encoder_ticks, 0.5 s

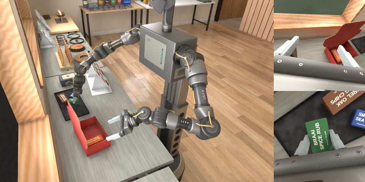R joints 43 46 -65 63 -44 -29 106, 575 -479 67, 32 -12 -94, -34 -94 0, 54. L joints 26 51 -31 119 -36 -31 71, 584 250 355, 76 -45 -46, -51 -86 0, 110. Torso joints 926. Base. Camera 885 945 1125, -45 -68 -57, -84 54 3
2539,2569,1308,2768,1548,1719,3256,54,2349,2630,1697,3396,1639,1693,2861,110,926,0,0,2048

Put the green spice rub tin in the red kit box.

2572,2580,1305,2905,1454,1652,3347,45,2349,2630,1698,3395,1639,1695,2861,110,926,0,0,2048
